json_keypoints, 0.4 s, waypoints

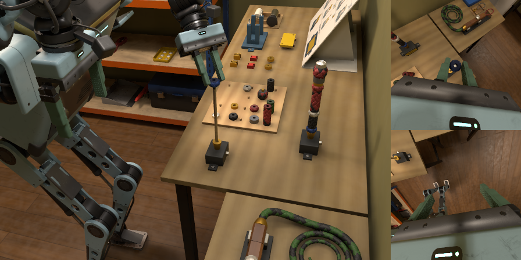R 382 -387 368, 0 0 -100, 0 -100 0, 110. L 522 -67 255, 43 -49 -76, -75 -66 0, 28. Base. Camera 750 -844 741, -27 74 -62, 95 29 -7
{"right": {"points": [381.7, -386.9, 488.2, 381.8, -321.9, 368.2, 381.8, -451.9, 368.2]}, "left": {"points": [470.1, -8.6, 346.3, 503.8, -82.7, 254.9, 539.7, -51.3, 255.1]}, "base": [0.0, 0.0, 0.000]}

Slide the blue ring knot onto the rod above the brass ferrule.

{"right": {"points": [381.7, -386.9, 488.2, 381.9, -321.8, 368.2, 381.9, -451.8, 368.1]}, "left": {"points": [470.9, -8.5, 233.5, 514.9, -73.4, 142.1, 529.9, -60.2, 142.2]}}
